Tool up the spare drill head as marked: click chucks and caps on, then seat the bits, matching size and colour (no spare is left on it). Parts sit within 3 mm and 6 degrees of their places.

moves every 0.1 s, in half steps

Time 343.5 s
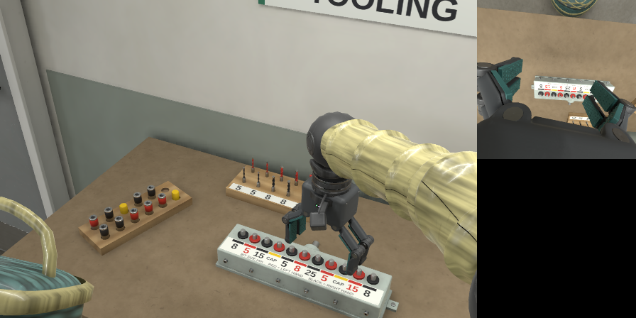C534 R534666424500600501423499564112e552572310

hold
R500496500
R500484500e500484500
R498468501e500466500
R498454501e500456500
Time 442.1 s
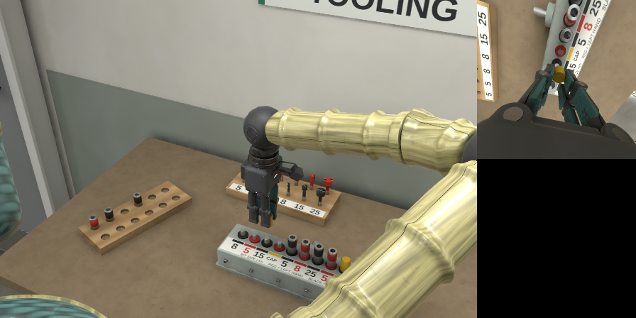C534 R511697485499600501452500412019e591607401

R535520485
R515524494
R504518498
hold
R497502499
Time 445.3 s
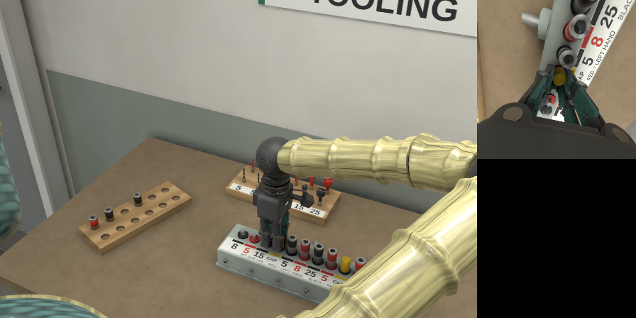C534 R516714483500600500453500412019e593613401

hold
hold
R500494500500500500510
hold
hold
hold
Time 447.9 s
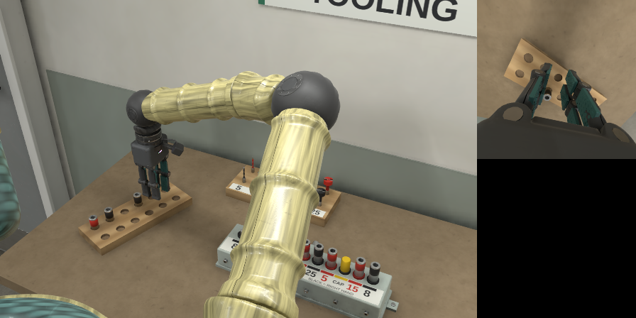C534 R441707526500600499453499412029e523609452

R417506549e412526529
R432516538e428530525
R455522526
R478526514
R496520506
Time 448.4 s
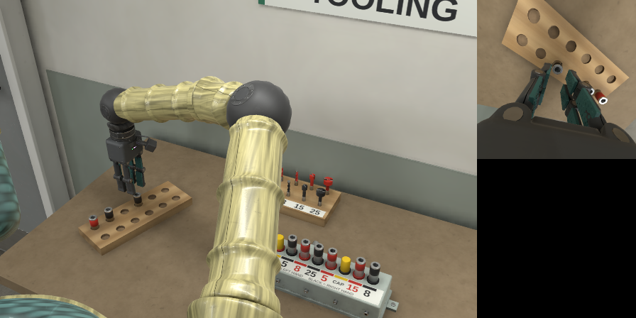C534 R423712537500600499453499412029e505616458

R503512501
hold
R499500498
hold
hold
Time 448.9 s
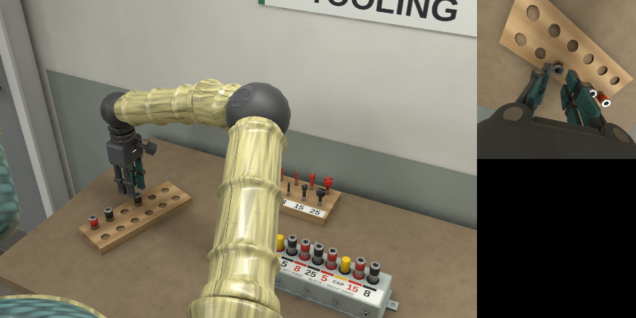C534 R423713537500600500453500412029e505617458

R500500500
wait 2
R500506500
R502516499
R502530499
R500538500
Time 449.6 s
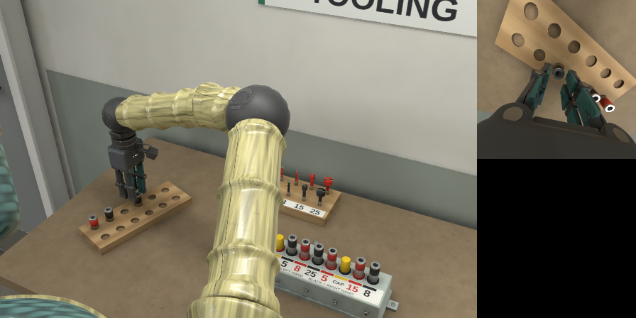C534 R423718537500600500453500412029e505618458

R500532500e501522506
R500522500
R500514500
R499508498
hold
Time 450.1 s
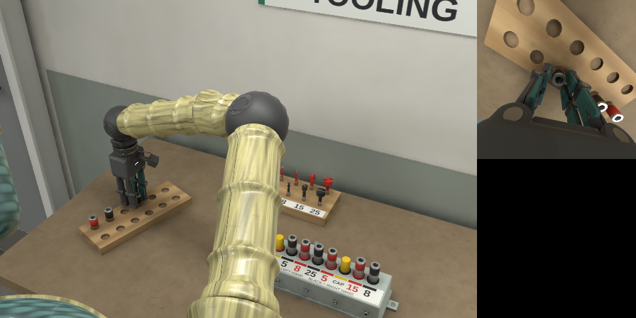C534 R423723537500600500453500412029e505622459

R500500500
R500498500500500500471
R500500500
hold
hold
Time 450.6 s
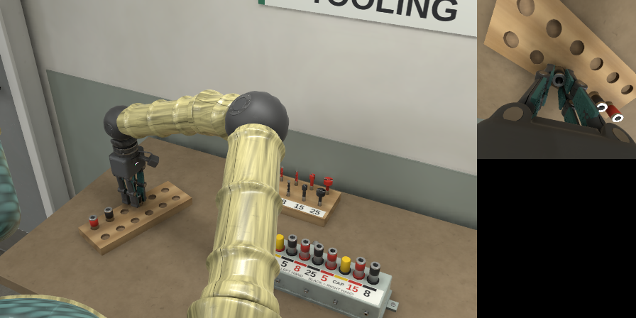C534 R423723537500600500453500412019e505622460

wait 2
R500488500
R500474500
R503448497
R511432491e520464487
R536436478e548460479
